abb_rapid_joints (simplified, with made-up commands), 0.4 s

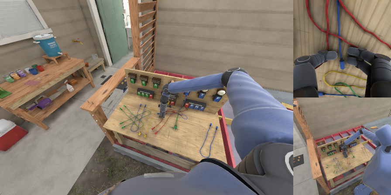R joints 77 45 -113 94 -58 -11 -21, 708 -316 4, 0 2 -100, -93 36 0, 25, tips 0 -25 159, 15 23 160, -15 23 160. Torso joints 915. Camera 137 -25 912, 68 -15 -72, -21 -98 0
MoveAbsJ [76.8,44.8,-112.7,94.2,-57.6,-11.4,-21.0], v10, fine, tool0;
g_MoveTo 25.0;
Set_thumb [0.0,-24.5,158.7];
Set_index [15.2,22.9,160.1];
Set_middle [-15.2,23.0,160.0];
Set_torso [914.9];

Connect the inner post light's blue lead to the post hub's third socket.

MoveAbsJ [77.6,43.5,-113.3,94.0,-58.0,-10.8,-26.8], v30, fine, tool0;
g_MoveTo 24.1;
Set_thumb [0.0,-24.2,158.7];
Set_index [15.2,22.7,159.9];
Set_middle [-15.2,23.3,160.4];
